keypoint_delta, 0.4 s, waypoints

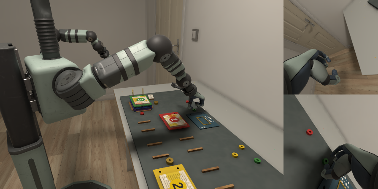R 273 443 844, 0 100 0, 92 0 40, 17, tips 14 19 90, 14 60 91, 5 36 62, -8 34 56. L -212 334 1262, 0 100 0, -69 0 -72, 17, tips 14 -19 90, 14 -60 91, 6 -36 63, -8 -34 56. Base. Camera 469, -1 39 92, 100 2 0

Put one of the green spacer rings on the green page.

R500517502506501503493501498t500505500i500495500m500500500r500500499 L501500501495500495501501502t500500500i500500500m500500500r500500500 B500500500
